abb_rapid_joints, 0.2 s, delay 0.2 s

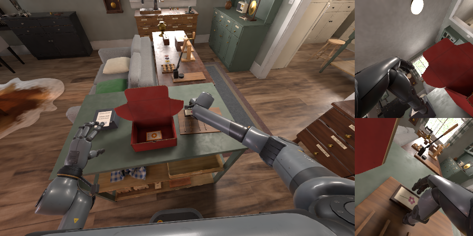R joints 40 34 -53 76 23 -52 54, 693 -147 32, 3 2 -100, 100 2 3, 72, tips 17 2 124, 28 91 125, 6 91 124, -17 91 121. L joints -46 17 -2 130 -29 12 45, 424 289 192, 82 -12 -56, -56 8 -83, 96, tips 17 13 122, 29 -106 123, 6 -107 125, -18 -107 121. Torso joints 699. Base. Head -4 50. Camera 127 -5 649, 64 -4 -77, -7 -100 0
T_ROB_R: MoveAbsJ [40.0,33.7,-53.2,76.4,23.1,-52.3,53.6], vmax, fine, tool0;
T_ROB_R: g_MoveTo 72.3;
T_ROB_R: Set_thumb [16.9,2.3,123.9];
T_ROB_R: Set_index [27.6,90.8,124.6];
T_ROB_R: Set_middle [5.6,91.4,124.3];
T_ROB_R: Set_ring [-16.6,91.2,120.9];
T_ROB_L: MoveAbsJ [-45.6,17.1,-2.3,130.3,-29.5,11.5,45.1], vmax, fine, tool0;
T_ROB_L: g_MoveTo 96.0;
T_ROB_L: Set_thumb [16.9,12.6,122.0];
T_ROB_L: Set_index [29.1,-106.0,123.5];
T_ROB_L: Set_middle [5.6,-106.9,124.6];
T_ROB_L: Set_ring [-18.0,-107.0,121.0];
Set_torso [699.1];
Set_base [0.0,0.0,0.0];
Set_head [-4.0,50.0];

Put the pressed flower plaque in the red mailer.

T_ROB_R: MoveAbsJ [39.8,32.8,-53.6,74.5,22.4,-50.9,53.7], vmax, fine, tool0;
T_ROB_R: g_MoveTo 72.5;
T_ROB_R: Set_thumb [17.2,2.8,123.8];
T_ROB_R: Set_index [27.5,91.0,124.6];
T_ROB_R: Set_middle [5.6,91.7,124.3];
T_ROB_R: Set_ring [-16.9,91.0,120.9];
T_ROB_L: MoveAbsJ [-45.5,17.2,-2.3,130.2,-29.5,11.4,45.1], vmax, fine, tool0;
T_ROB_L: Set_thumb [16.8,12.6,122.0];
Set_base [-0.1,0.0,0.0];
